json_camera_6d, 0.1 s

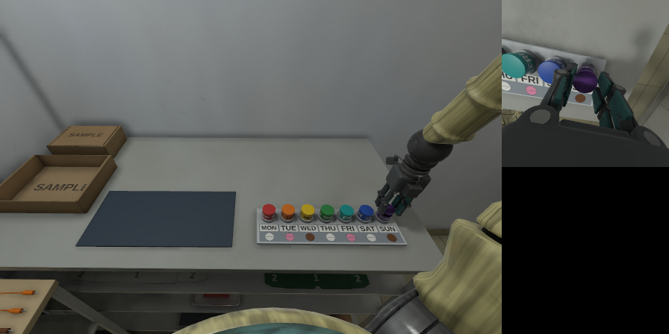R 429 119 704, -1 74 67, 99 8 -8, 38. Base. Head -24 42. Camera 638, 0 -74 -67
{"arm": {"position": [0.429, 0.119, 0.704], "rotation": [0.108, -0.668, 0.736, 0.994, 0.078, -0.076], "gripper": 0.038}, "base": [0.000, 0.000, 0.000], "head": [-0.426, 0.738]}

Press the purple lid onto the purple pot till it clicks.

{"arm": {"position": [0.429, 0.119, 0.704], "rotation": [0.109, -0.669, 0.735, 0.994, 0.078, -0.076], "gripper": 0.000}, "base": [0.000, 0.000, 0.000], "head": [-0.423, 0.738]}
